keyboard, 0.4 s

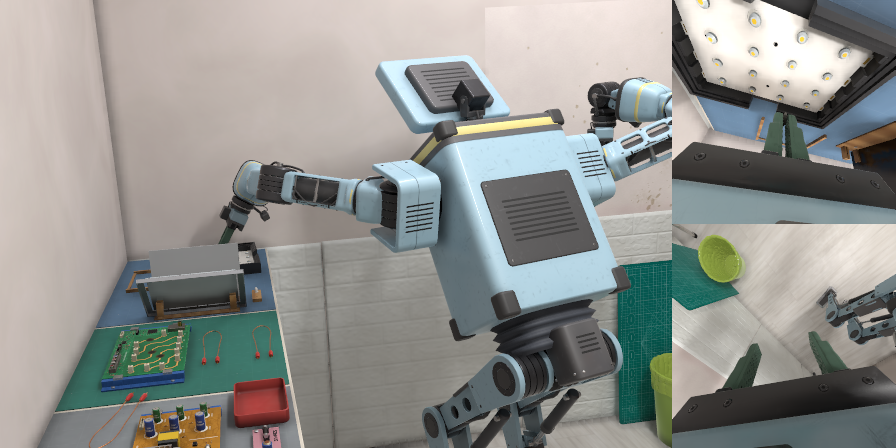R 740 384 2029, 0 100 0, -33 0 -94, 67. L -372 558 2065, -50 86 -10, 24 3 -97, 6. Base. Camera 1411, -1 24 97, 100 6 0

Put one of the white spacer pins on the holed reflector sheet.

L> a2 f22 w30 k2 e4 j3 x6
